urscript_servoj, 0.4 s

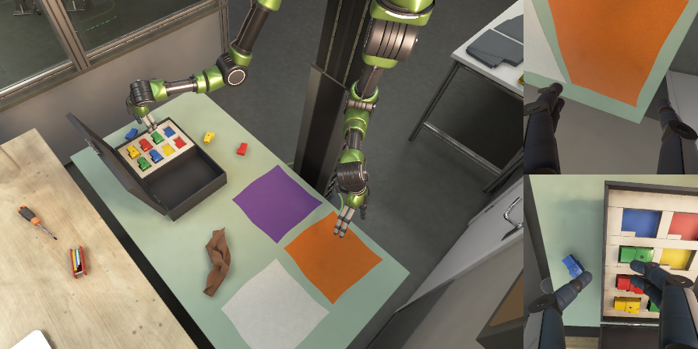R joints 18 20 77 -36 -79 -116, 577 -444 976, -1 0 -100, -16 99 0, 53, tips 0 -35 145, 12 35 147, -12 35 146. L joints 33 -23 124 -28 -107 -33, 281 427 980, 33 34 -88, -94 6 -33, 126, tips 0 75 145, 12 -74 147, -12 -74 147. Torso joints 791. Base. Camera 898 581 2084, -39 -39 -83, -74 67 3
servoj([0.3070, 0.3515, 1.3483, -0.6236, -1.3861, -2.0209]) # right
rq_move(148) # right
set_thumb([0.000, -0.035, 0.145]) # right
set_index([0.012, 0.035, 0.147]) # right
set_middle([-0.012, 0.035, 0.146]) # right
servoj([0.5785, -0.4094, 2.1650, -0.4813, -1.8617, -0.5688]) # left
rq_move(0) # left
set_thumb([0.000, 0.075, 0.145]) # left
set_index([0.012, -0.074, 0.147]) # left
set_middle([-0.012, -0.074, 0.147]) # left
set_torso([0.791])
set_base([0.000, 0.000, 0.0000])

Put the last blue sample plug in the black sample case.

servoj([0.4487, 0.4711, 1.1266, -0.4656, -1.0612, -2.3745]) # right
rq_move(150) # right
set_thumb([0.000, -0.035, 0.146]) # right
set_index([0.012, 0.034, 0.147]) # right
set_middle([-0.012, 0.034, 0.146]) # right
set_base([0.000, 0.000, 0.0001])
